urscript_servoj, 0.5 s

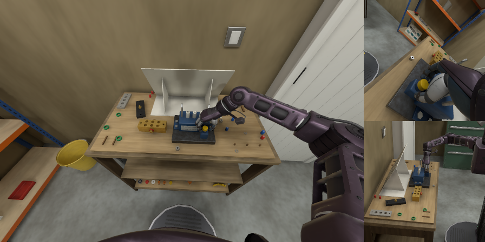R joints 79 43 -83 97 108 -62 -46, 471 -65 102, -1 0 -100, -6 100 0, 33, tips 12 17 104, 20 62 105, 6 62 105, -8 34 53, -18 33 47. Torso joints 659. Base. Head 6 49. Camera 129 6 537, 65 7 -75, 11 -99 0
servoj([1.3738, 0.7513, -1.4567, 1.6907, 1.8819, -1.0905, -0.8083])
rq_move(152)
set_thumb([0.012, 0.017, 0.104])
set_index([0.020, 0.062, 0.105])
set_middle([0.006, 0.062, 0.105])
set_ring([-0.008, 0.034, 0.053])
set_little([-0.018, 0.033, 0.047])
set_torso([0.659])
set_base([0.000, 0.000, 0.0000])
set_head([0.1061, 0.8540])

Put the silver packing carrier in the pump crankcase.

servoj([1.4476, 0.8828, -1.4520, 1.8232, 1.9080, -1.1021, -0.7073])
rq_move(58)
set_thumb([0.012, 0.002, 0.104])
set_index([0.020, 0.077, 0.105])
set_middle([0.006, 0.077, 0.105])
set_ring([-0.008, 0.034, 0.055])
set_little([-0.018, 0.033, 0.048])
set_base([0.000, 0.000, 0.0001])
